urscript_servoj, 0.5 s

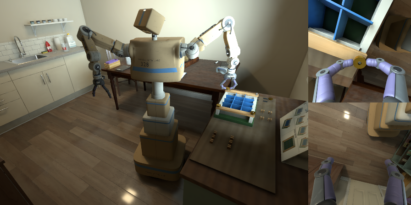R joints -39 136 19 129 -46 9 67, 295 -367 148, 0 0 -100, 0 100 0, 126, tips 0 -74 146, 0 74 147. L joints 38 139 -119 119 -15 9 166, -86 577 100, 0 0 -100, 18 -98 0, 26, tips 0 22 129, 0 -21 131. Torso joints 521. Base. Camera 1264 384 713, -82 -28 -49, -29 96 -6
servoj([-0.6737, 2.3757, 0.3290, 2.2545, -0.8045, 0.1618, 1.1651]) # right
rq_move(0) # right
set_thumb([0.000, -0.074, 0.146]) # right
set_index([0.000, 0.074, 0.147]) # right
servoj([0.6550, 2.4209, -2.0742, 2.0805, -0.2693, 0.1639, 2.8940]) # left
rq_move(202) # left
set_thumb([0.000, 0.022, 0.129]) # left
set_index([0.000, -0.021, 0.131]) # left
set_torso([0.521])
set_base([0.000, 0.000, 0.0000])

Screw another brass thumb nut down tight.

servoj([0.6225, 2.4031, -2.0840, 2.0801, -0.2287, 0.1656, 2.5965]) # left
rq_move(238) # left
set_thumb([0.000, 0.014, 0.126]) # left
set_index([0.000, -0.007, 0.124]) # left
set_base([0.000, 0.000, 0.0002])
